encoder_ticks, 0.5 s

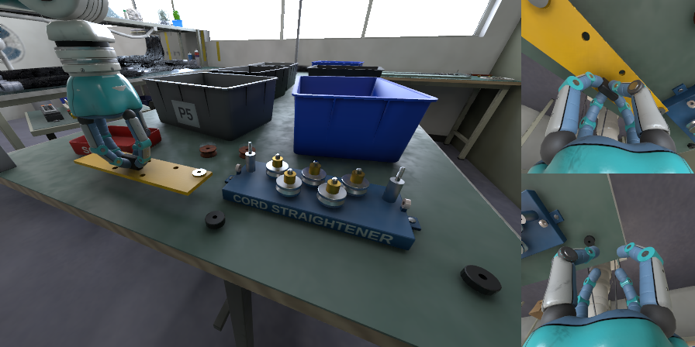R joints 84 63 -73 131 93 -84 -120, 346 -191 125, 0 1 -100, -91 -42 0, 36, tips 0 -25 123, 26 0 123, 0 25 123, -25 0 123. L joints 52 84 -58 130 -95 80 58, 345 339 61, -1 -1 -100, 100 -1 -1, 5, tips 0 10 122, 19 0 122, 0 -8 122, -19 0 122. Torso joints 362. Base. Head 22 32. Camera 161 33 213, 78 31 -54, 37 -93 0
3002,2763,1215,3535,3107,1090,687,36,0,-25,123,26,0,123,0,25,123,-25,0,123,2644,3006,1393,3527,962,2957,2708,5,0,10,122,19,0,122,0,-8,122,-19,0,122,362,0,0,2048,2295,2417

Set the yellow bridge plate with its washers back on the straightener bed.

3002,2763,1215,3536,3106,1090,687,36,0,-25,122,26,0,123,0,25,123,-24,0,123,2764,2863,1408,3512,1005,3077,2837,0,0,-25,88,-25,0,77,0,32,69,25,0,77,362,0,0,2048,2294,2417
